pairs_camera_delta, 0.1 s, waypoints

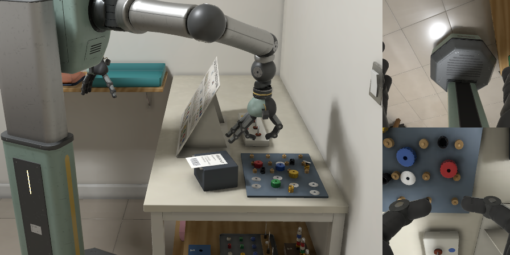R 226 38 1556, 1 93 38, -100 4 -6, 30, tips 0 -25 129, 23 101 131, 0 23 131, -23 103 129. L -402 -155 2097, 1 93 37, 90 16 -41, 126, tips 0 76 145, 23 -74 147, 0 -74 147, -23 -74 147. Base. Camera 721, -1 -93 -37

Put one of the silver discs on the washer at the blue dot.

R: position x=-15 y=+31 z=-78 rotation rx=-0.6 ry=-21.5 rz=-9.0 grip=+1 thumb thumb_x=+0 thumb_y=+0 thumb_z=+0 index index_x=+0 index_y=+3 index_z=-3 middle middle_x=+0 middle_y=+0 middle_z=+0 ring ring_x=+0 ring_y=+0 ring_z=+0 | L: position x=+0 y=+1 z=+1 rotation rx=+0.0 ry=+0.0 rz=+0.0 | base forward=+1 left=+0 turn_left=+0.0
